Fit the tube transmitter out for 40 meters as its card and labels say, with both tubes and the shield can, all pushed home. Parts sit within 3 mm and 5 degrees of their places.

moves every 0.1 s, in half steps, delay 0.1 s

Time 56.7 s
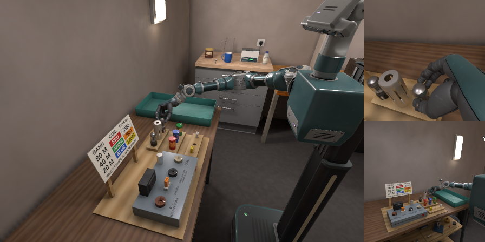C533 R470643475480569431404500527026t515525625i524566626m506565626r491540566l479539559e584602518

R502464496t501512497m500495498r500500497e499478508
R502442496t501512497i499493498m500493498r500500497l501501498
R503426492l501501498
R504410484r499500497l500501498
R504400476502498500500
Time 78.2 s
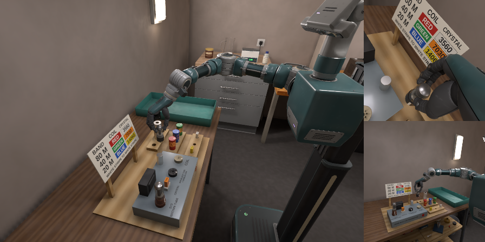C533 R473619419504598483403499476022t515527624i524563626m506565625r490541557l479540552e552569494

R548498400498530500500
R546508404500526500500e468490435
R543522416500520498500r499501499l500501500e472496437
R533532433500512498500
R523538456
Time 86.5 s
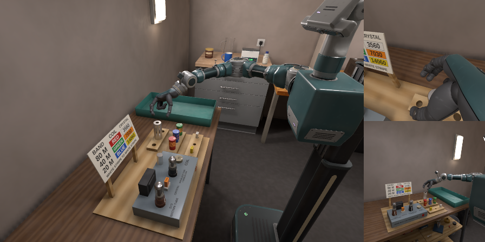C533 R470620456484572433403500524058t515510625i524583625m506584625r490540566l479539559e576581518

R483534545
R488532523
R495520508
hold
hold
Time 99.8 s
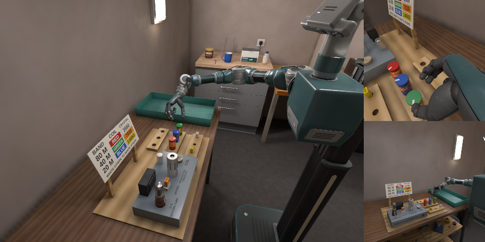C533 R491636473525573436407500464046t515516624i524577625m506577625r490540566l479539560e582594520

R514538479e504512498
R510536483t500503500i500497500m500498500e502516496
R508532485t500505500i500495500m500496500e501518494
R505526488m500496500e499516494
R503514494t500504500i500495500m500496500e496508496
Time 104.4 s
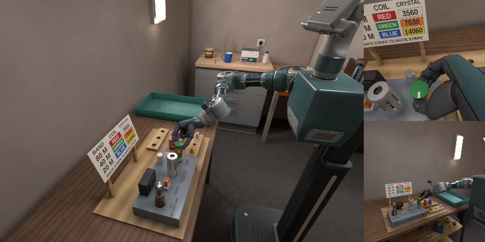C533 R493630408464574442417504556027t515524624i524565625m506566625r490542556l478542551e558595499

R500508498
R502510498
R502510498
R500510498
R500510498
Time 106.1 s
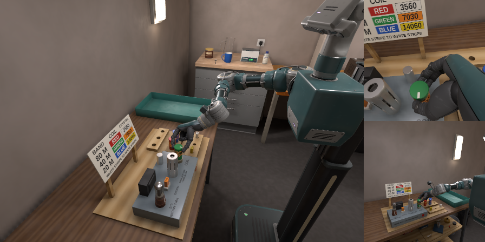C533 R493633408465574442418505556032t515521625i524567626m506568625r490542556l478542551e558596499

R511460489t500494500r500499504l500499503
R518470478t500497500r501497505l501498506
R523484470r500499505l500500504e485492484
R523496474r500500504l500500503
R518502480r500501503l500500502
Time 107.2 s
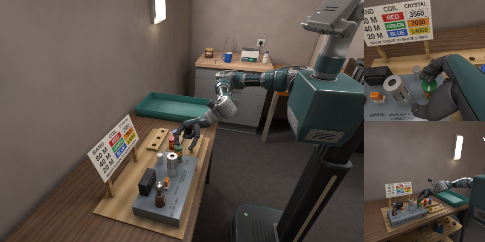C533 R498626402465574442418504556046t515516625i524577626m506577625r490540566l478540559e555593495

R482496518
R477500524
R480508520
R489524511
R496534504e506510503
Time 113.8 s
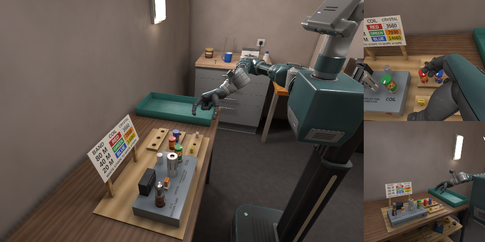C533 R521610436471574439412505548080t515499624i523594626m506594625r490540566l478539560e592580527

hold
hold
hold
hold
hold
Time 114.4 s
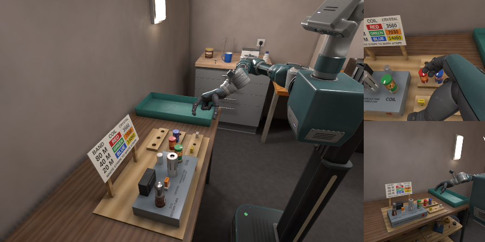C533 R521610436471574439412505548080t515499624i523594626m506594625r490540566l478539560e592580527

done
